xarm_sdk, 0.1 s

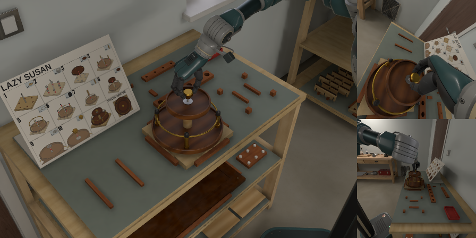R 523 -201 212, 1 -1 -100, 89 46 0, 26, tips 14 25 124, 23 66 126, 6 67 125, -10 43 56, -22 41 51. Base. Camera 511 788 1066, 3 -71 -70, -100 -4 0
arm.set_servo_cartesian([522.7, -200.8, 211.6, 179.8, 0.5, 117.7])
arm.set_gripper_position(234)
arm.move_thumb(14.4, 25.1, 124.1)
arm.move_index(23.3, 66.5, 125.6)
arm.move_middle(6.1, 66.6, 125.1)
arm.move_ring(-10.3, 43.0, 56.1)
arm.move_little(-21.6, 41.4, 51.4)
base.move(0.0, 0.0, 0.0)

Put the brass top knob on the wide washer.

arm.set_servo_cartesian([522.7, -198.6, 206.5, 179.8, 0.5, 117.6])
arm.set_gripper_position(104)
arm.move_thumb(16.9, 44.2, 119.0)
arm.move_index(21.6, 53.8, 121.8)
arm.move_middle(6.0, 59.5, 122.8)
arm.move_ring(-10.6, 42.6, 55.6)
arm.move_little(-21.2, 41.4, 51.4)
